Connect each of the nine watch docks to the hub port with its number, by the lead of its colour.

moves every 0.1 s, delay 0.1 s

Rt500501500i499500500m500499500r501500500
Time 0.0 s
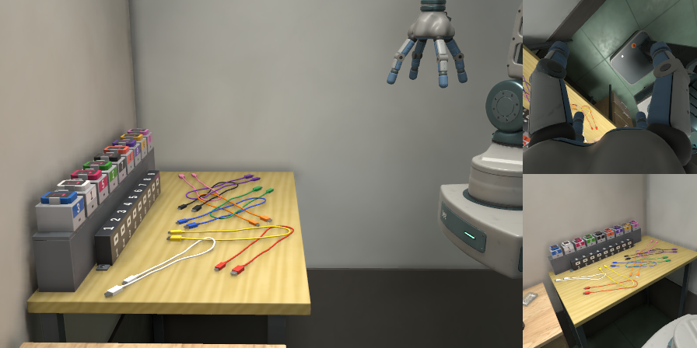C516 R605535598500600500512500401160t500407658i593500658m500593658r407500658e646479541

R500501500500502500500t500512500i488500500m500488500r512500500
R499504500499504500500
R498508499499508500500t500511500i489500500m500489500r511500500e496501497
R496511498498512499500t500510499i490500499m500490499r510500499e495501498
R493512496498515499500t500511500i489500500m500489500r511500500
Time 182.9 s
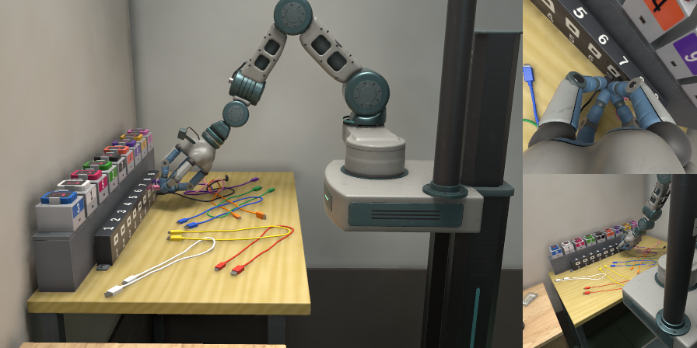C516 R439605595430570486490511599011t500480657i507500656m500510658r491500657e521498606

hold
hold
R497499499502501499500
R494499498505502498500
R493499498
R495499499
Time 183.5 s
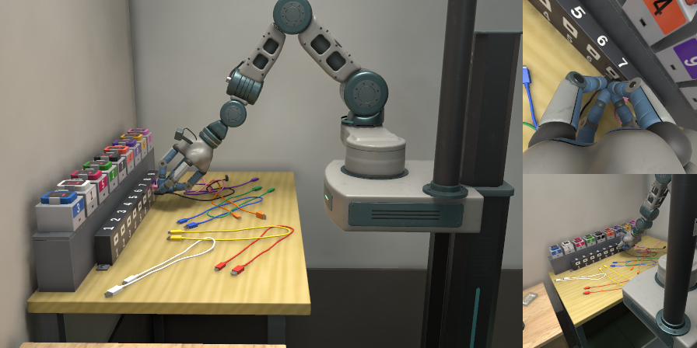C516 R437605594431571489492507599011t500480657i507500656m500510658r491500657e520497604

R497499501
R497500500
R496500500
R496500500
hold
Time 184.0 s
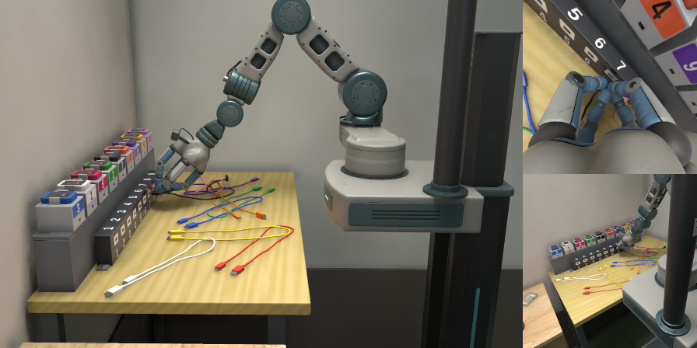C516 R435605595431572490492506599011t500480657i507500656m500510658r492500657e519497603

hold
R497499500
hold
hold
R496500500
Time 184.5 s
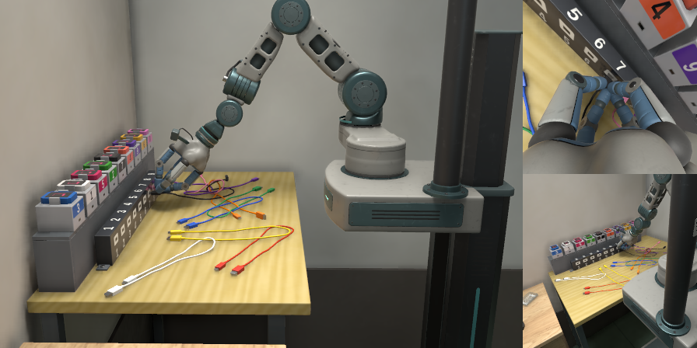C516 R435605595431572490492506599011t500480657i507500656m500510658r492500657e519497603

R495500500
hold
hold
hold
hold
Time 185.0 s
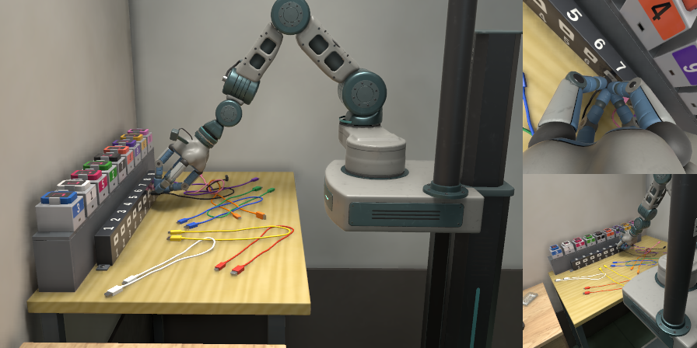C516 R435605595431572490492507599011t500480657i507500656m500510658r492500657e518497603

hold
hold
hold
R499500500i469500476m500466474r531500476
R501500500500500500500t500519490i477500483m500474481r523500483
R501500500501499500500t500508496i496500494m500494493r504500494
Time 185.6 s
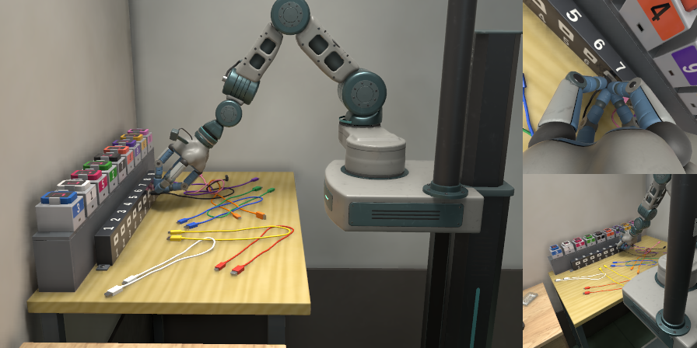C516 R435605595431572490492507599011t500480657i508500657m500510658r492500656e519497603

R501500499503498500500t500499500i512500500m500509499r489500500
R501499498508495500500t500498500i514500501m500511500r486500501
R502498497512492500500
R502498497513490501500i507500502r492500502
R502500497513490501500r497500501
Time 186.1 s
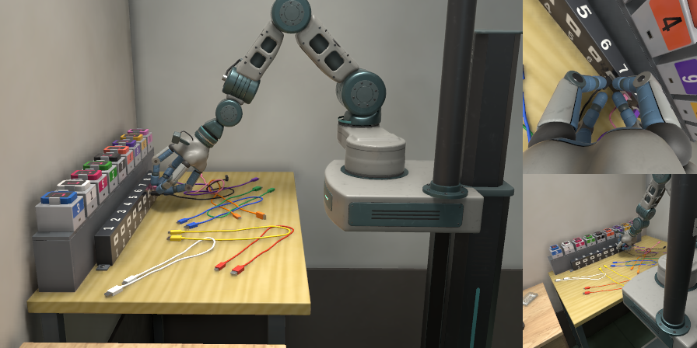C516 R436604594431572493481491598023t500478657i521500657m500521657r479500657e519496601

R501501496513491501500
R501501495513491501500
R500501496513491501500
R500501497513491501500
R500502497514490501500
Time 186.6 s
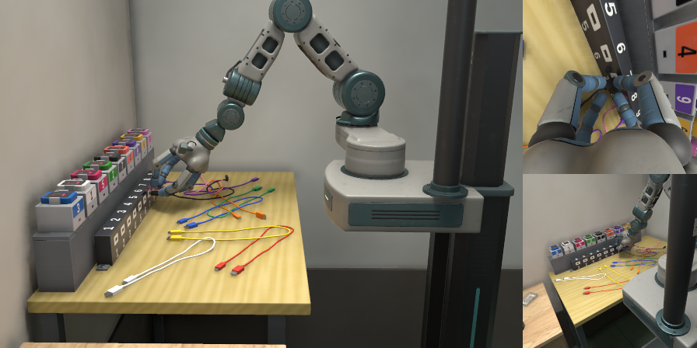C516 R436605592430572498465469588024t500478657i522500658m500522657r478500657e518496597

R500502497514490500500
R500502498513491500500e501502493
R499502499512492501500
R500501500508495501500
hold
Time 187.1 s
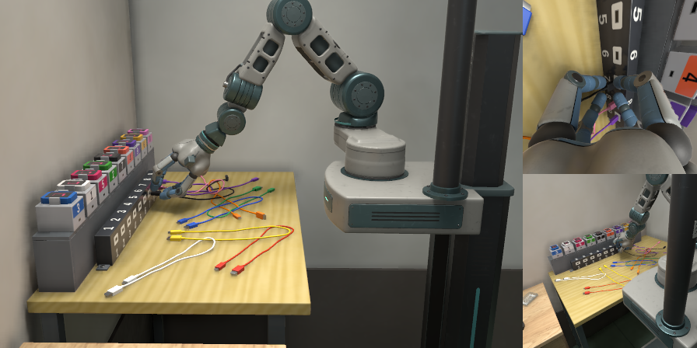C516 R436606591429571503453450573024t500478657i522500658m500522657r478500657e517497593

R500500500
hold
Rt500505500i495500500m500495500r505500500
R501501500500499500500
R502502501500498500500t500505500i495500500m500495500r505500500
Rt500505500i495500500m500495500r505500500
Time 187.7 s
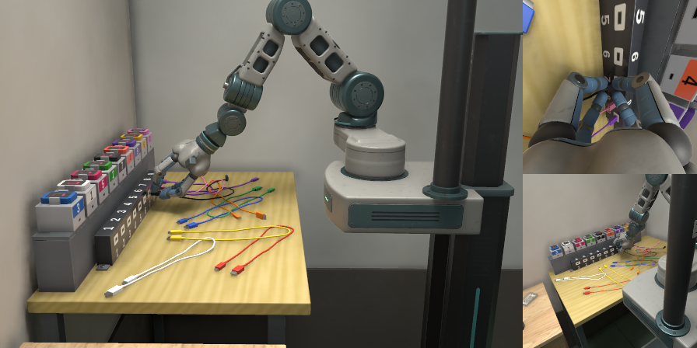C516 R436606591429571502452450572016t500483657i517500658m500517658r482500657e517497593

Rt500502499i496500498m500496498r504500498
Rt500509496i486500493m500487493r513500493
Rt500514492i479500488m500480488r521500488
R498499500t500511495i484500492m500484492r517500491
R496499500500499500500t500509496i488500494m500488494r514500493
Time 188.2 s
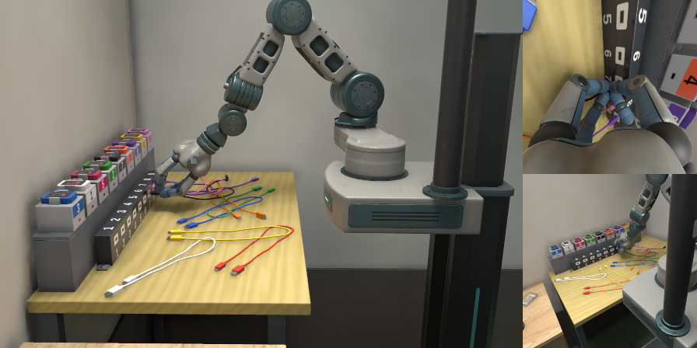C516 R436606591429571502452450572004t500487656i510500655m500510654r487500656e517497594

R495500501r515500493
R493500501t500510495i487500492m500487492r516500491
R492500500t500511494i486500491m500486492r517500490
R491500500
R490501501t500510495i487500492m500487493r516500491
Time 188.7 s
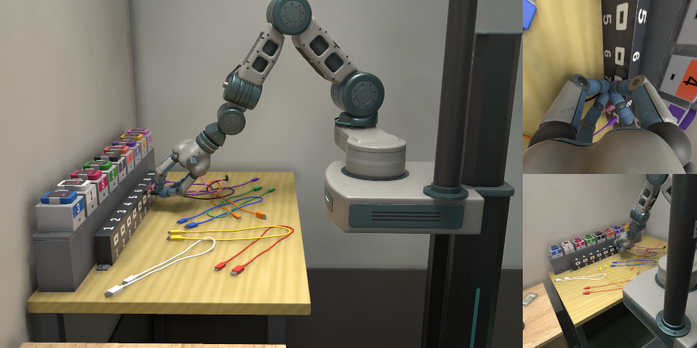C516 R436606591430571501451450572004t500487656i510500655m500510655r487500656e517497594

R489501501
hold
R490500500
hold
hold
